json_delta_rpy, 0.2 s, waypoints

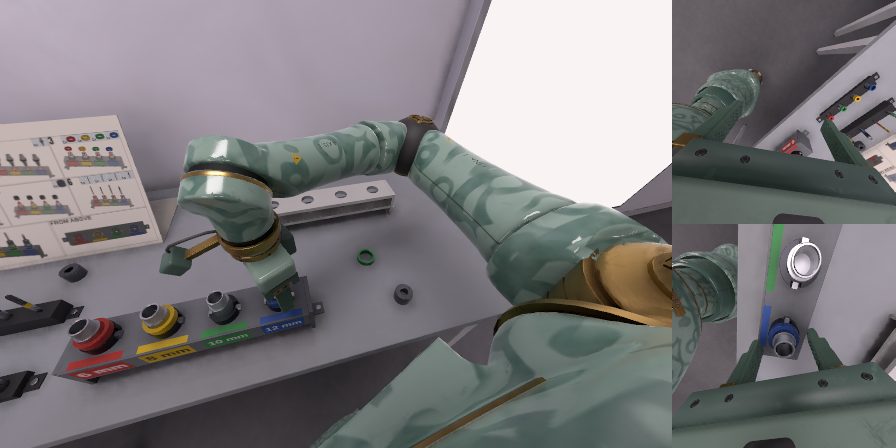R 364 -66 975, 1 -2 -100, 100 8 0, 62. L 313 401 1113, 0 1 -100, 98 19 0, 110. Base. Head -34 46. Camera 159 -45 1311, 58 -39 -72, -56 -83 0

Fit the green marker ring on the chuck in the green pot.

{"right": {"position": {"x": 1.4, "y": -13.5, "z": 24.7}, "rotation": {"roll": 0.1, "pitch": 0.2, "yaw": 0.5}}, "left": {"position": {"x": -0.1, "y": 0.0, "z": 0.1}}, "base": {"forward": -0.1, "left": -0.2, "turn_left": 0.0}}
